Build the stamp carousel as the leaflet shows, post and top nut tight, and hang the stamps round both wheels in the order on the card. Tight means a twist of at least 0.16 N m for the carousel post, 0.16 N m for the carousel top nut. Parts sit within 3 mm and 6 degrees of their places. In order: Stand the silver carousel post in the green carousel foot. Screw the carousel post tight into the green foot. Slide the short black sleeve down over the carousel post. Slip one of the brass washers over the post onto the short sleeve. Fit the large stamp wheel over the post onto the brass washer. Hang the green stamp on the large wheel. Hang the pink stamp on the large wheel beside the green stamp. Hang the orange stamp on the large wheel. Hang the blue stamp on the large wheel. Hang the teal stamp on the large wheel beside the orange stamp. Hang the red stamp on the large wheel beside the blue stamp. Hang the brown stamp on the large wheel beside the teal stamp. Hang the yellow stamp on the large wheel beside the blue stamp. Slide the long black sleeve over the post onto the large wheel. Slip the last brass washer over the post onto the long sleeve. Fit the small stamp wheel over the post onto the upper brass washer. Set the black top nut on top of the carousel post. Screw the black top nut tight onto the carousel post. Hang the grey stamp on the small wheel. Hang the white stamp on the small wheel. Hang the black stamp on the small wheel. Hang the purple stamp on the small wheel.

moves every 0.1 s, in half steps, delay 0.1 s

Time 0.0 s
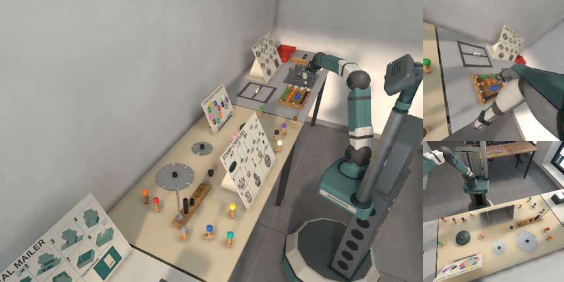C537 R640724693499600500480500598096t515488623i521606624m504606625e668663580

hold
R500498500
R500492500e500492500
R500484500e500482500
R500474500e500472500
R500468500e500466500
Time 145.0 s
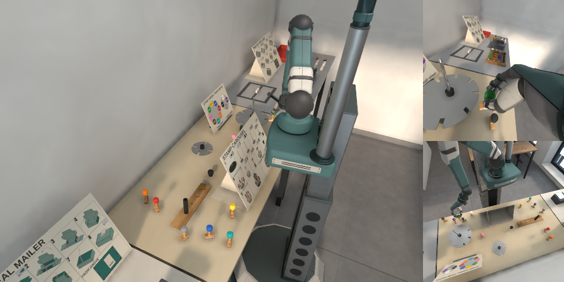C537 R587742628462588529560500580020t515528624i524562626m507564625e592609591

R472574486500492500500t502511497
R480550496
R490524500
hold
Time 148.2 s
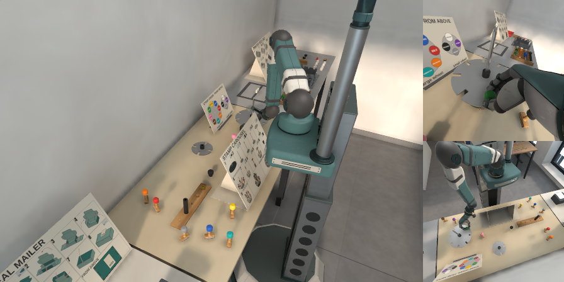C537 R564758633458589519541500591022t515527625i524563626m507564625e577624600

Rt500493500i500510500m500508500
Rt500495500m500506500
Rt500498500i500505500
hold
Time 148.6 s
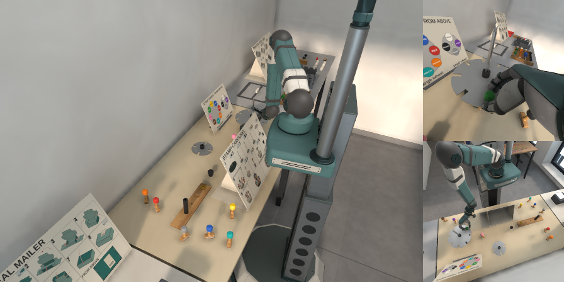C537 R564758633458589519541500591036t515521625i524572626m507571625e577624600

Rt500501500
Ri499499499
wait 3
R502492500
R504482498
R506466496
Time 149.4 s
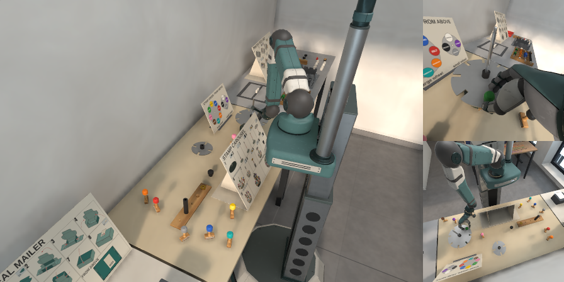C537 R565756633458589519541500591035t515522625i523571625m507572625e577623599

R508450494498498496500t500496500i500505500m500505500
R504440494494488488500
R496438496490474478500t500496500
R482448496484454462500
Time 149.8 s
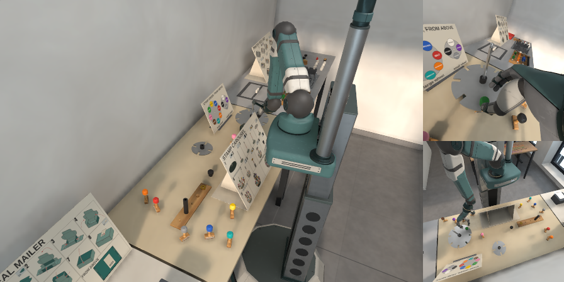C537 R566745632465593512533500594043t515518625i523576625m507576625e578610592

R470460494478434452500
R462476494476418446500
R458488492474410446500
R456498490474404450500
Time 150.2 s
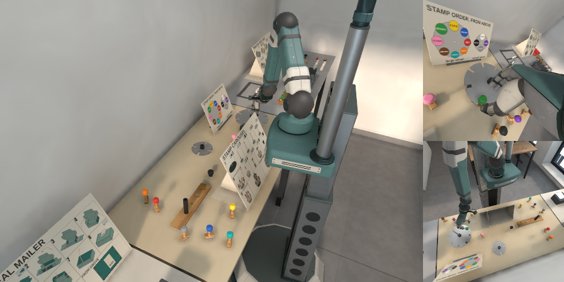C537 R561740629501599487482513598044t515517625i523576625m507577625e574600583

R454502488474400454500
R456508484474396458500
R458512482474396462500
R460514482474394468500
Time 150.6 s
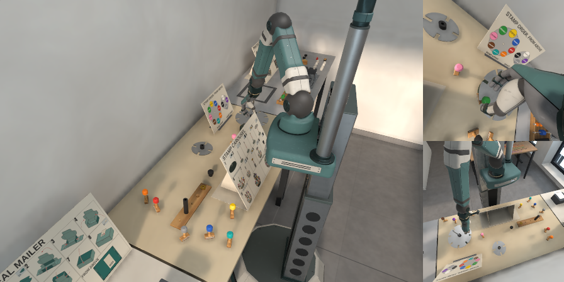C537 R554741627542590486431542559044t515517625i523576625m507577625e567602583

R460514480472394472500
R462516478470394476500
R466516478468394480500
R470518480468394486500
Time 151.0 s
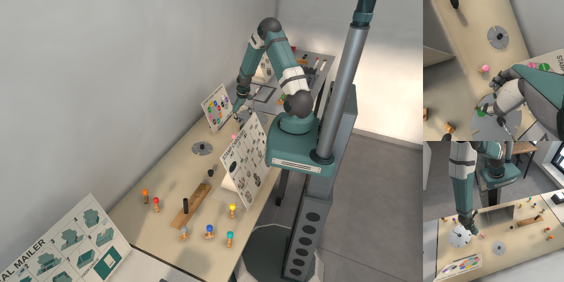C537 R547743623560580508421560488044t515517625i523576625m507577625e558609585

R474518480466396490500
R476518482462398494500
R476518484460400498500
R476520486458402504500
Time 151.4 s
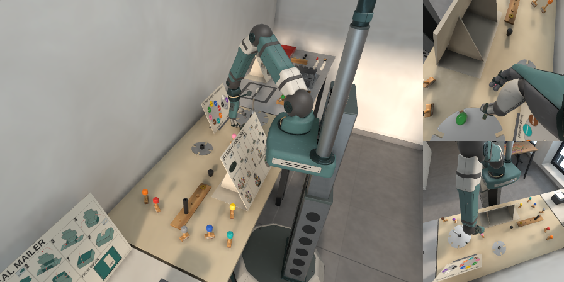C537 R541747620549583528456551426044t515517625i523576625m507577625e550616587

R478520486454406508500
R478524488450410512500
R478526490450414514500
R478530492452428516500
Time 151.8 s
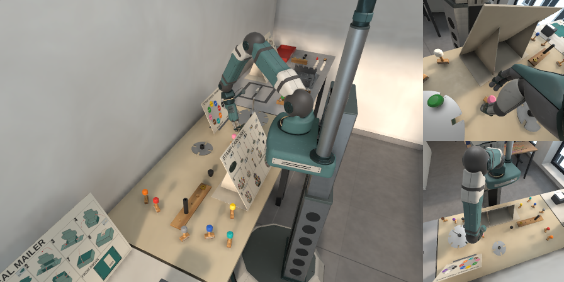C537 R536752617524595522512519403044t515517625i523576625m507577625e545627590

R482528494460442516500
R488524496472462512500
R492516498484478508500
R496508498492490504500
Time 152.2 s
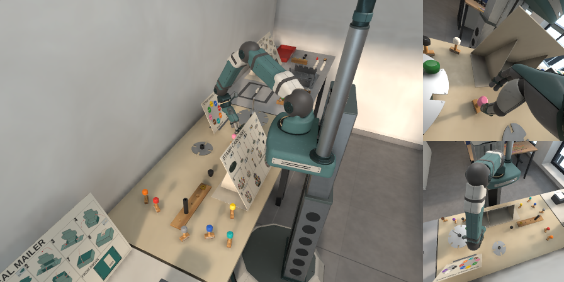C537 R533757616511599506540501408044t515517625i523576625m507577625e542636592

hold
hold
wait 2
R502508500
R502516500
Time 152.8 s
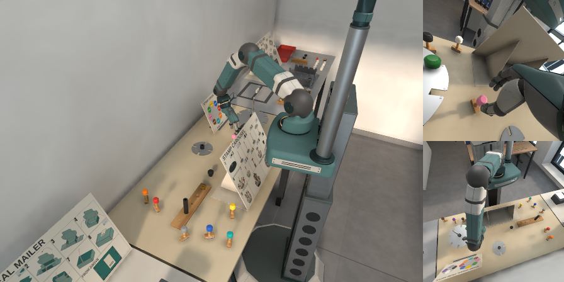C537 R532758616511599505542500409044t515517625i523576625m507577625e542637592

R502528502
R500534502
R502538500
R502534500t500507500i500496500m500495500
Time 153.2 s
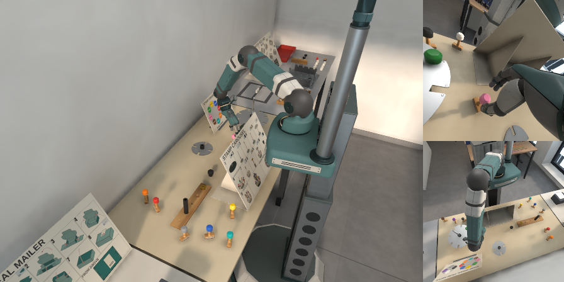C537 R533764616511599504541500409044t515517625i523576625m507577625e541642593

R502524500
R500514500t500506500i500496500m500495500
Rt500505500i500496500m500495500
Rt500505500i500496500m500495500
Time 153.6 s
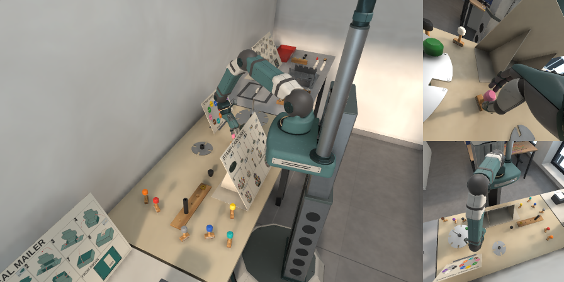C537 R533768616510599504541500409033t515524625i523572625m507571625e541645594

Rt500505500i500496500m500495500
Rt500505500i500496500m500495500
Rt500505500i500496500m500495500
Rt500500499i500496501m499500500
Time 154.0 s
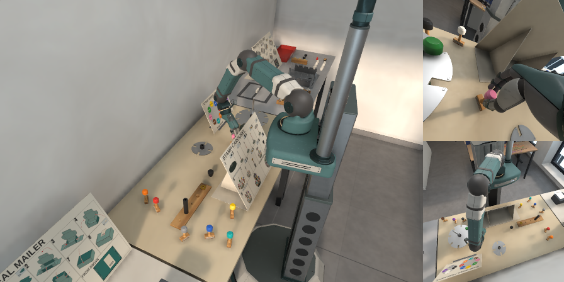C537 R533768616510599505541500409023t515528625i523567625m507566626e541645594

Ri500496500
Ri500495500
Rt500502500i500498500m500499500
Rt500507499i500498499m500497499
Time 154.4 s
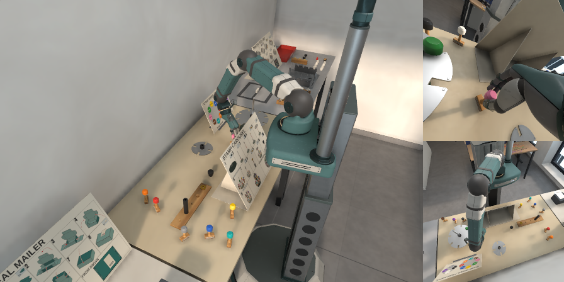C537 R533768616510599505541500409022t515527624i524563626m506566626e541645594

hold
hold
Rt501506499i499497500m500497499
Rt501507498i499497499m500496498
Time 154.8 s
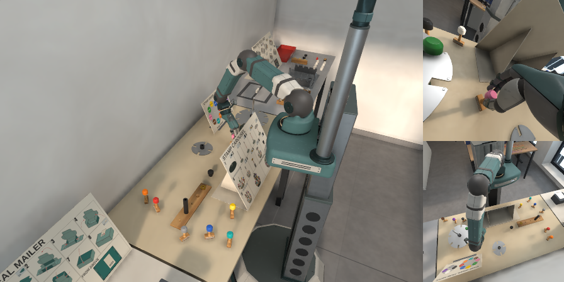C537 R533768616510599505541500409020t515529624i524563625m506566625e541645594

Rm500496499
hold
hold
R500492500
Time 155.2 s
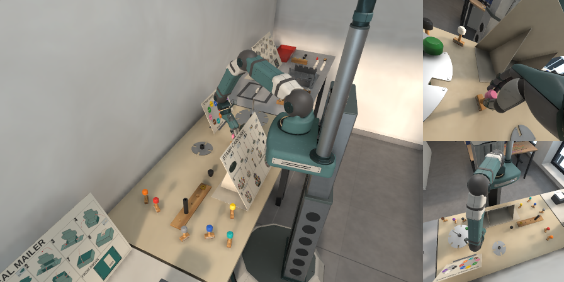C537 R533768616510599505541500409020t516529624i523563625m506566625e541645594

R500482500
R500464502502502500500
R500446506504506498500
R500426512512516494500
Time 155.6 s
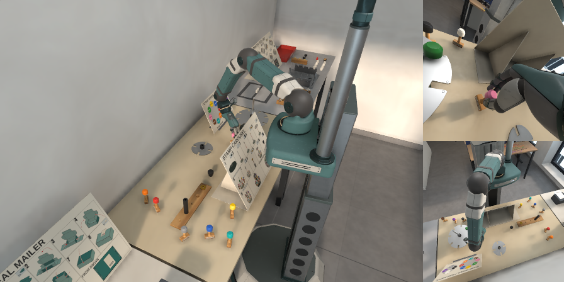C537 R533763616511599506540501409020t516529624i523563625m506566625e542639593

R504416516522530490500i500496499m500496498
R512416518534550486500t500508498m500495498
R520424516544566484500t500509498
R528438510548578486500t500510497i499496499
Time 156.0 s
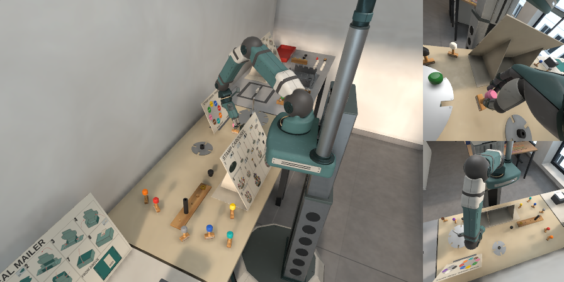C537 R535747620521596520516517403020t516529624i524563625m506565625e546622588

R534450504548586488500
R538462502546594490500t500510498
R540468504544598496500
R544472508542600500500
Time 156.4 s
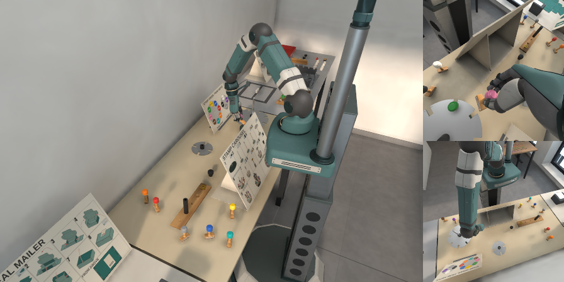C537 R544736622548583529455552427019t515530624i524563625m506566625e554608583

R546476510540604504500
R548480510536606508500
R552482512534608512500
R556484514534610518500
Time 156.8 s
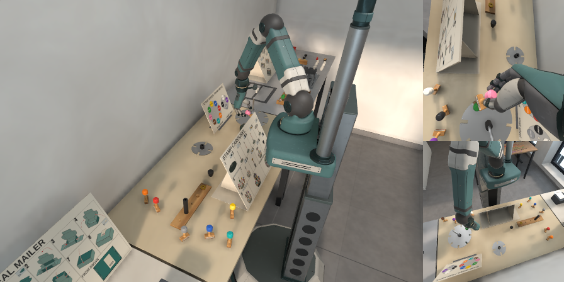C537 R553732623559580512422560483019t515530624i524563625m506566625e565599578

R562488514532612522500
R566494514530612526500
R572500516530614530500
R576512514532614536500
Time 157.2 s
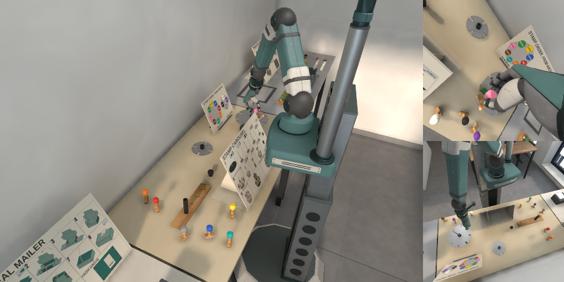C537 R565730625545589488431543558019t515530624i524563625m506566625e575594575

R582524514532612538500
R582546516532604540500
R580564520530596540500
R568580522526574534500
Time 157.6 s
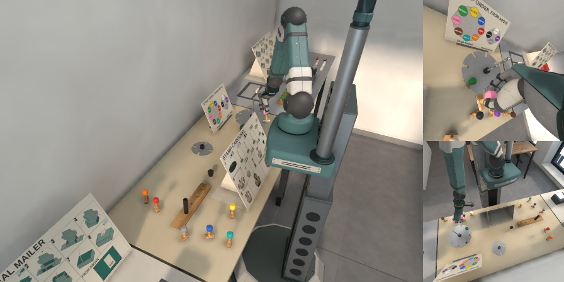C537 R579737628507599488487513598019t515530624i524563625m506566625e585599582

R554582522520554524500
R534566516512530514500
R518544512508514506500
R508524506
